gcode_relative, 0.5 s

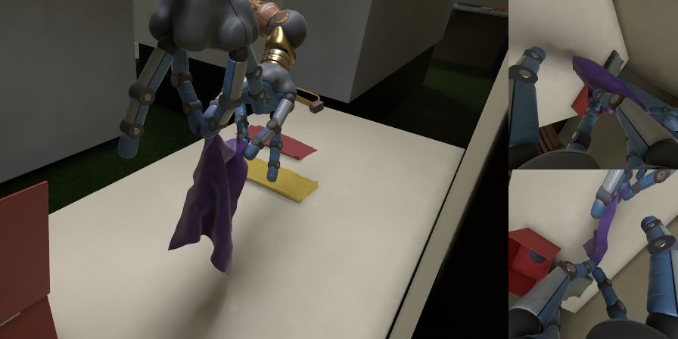R 703 135 376, 0 0 -100, 98 -20 0, 0, tips 0 -8 180, 116 0 177, 0 10 179, -115 0 177. L 680 301 262, 16 -75 -64, 96 -3 28, 0, tips 0 12 183, 116 0 177, -7 0 179, -115 0 177. Base. Camera 1001 -267 598, -40 77 -50, 85 51 9

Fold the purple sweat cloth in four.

T1 G91 G1 X-29.5 Y8.4 Z-23.6 A-0.1 B-0.1 C-0.7 S0.0
T2 G91 G1 X-21.6 Y24.8 Z10.3 A12.9 B1.8 C-5.0 S0.0
